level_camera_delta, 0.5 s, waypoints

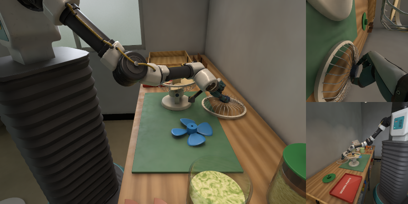R 327 430 769, 74 67 3, -4 1 100, 26, tips 14 19 125, 14 75 125, 6 45 62, -11 43 56, -22 42 51. Base. Camera 490, -3 49 87, 100 5 0

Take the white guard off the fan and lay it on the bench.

R500502500500500500520t501487500i501512500m500499509r501496505l501497504 B500500500
